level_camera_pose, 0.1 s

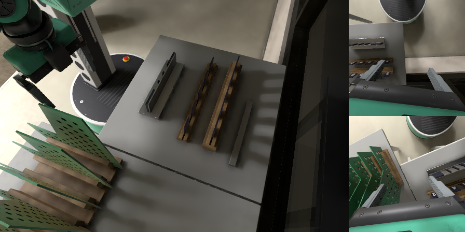R -236 359 287, 0 100 0, 56 0 83, 110. L 67 275 683, 0 100 0, 56 0 83, 110. Camera 593, -3 87 49, 100 3 0
R441590322500600500556500583110 L517569421500600500556500583110

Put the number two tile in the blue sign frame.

R442590322500600501556500583110
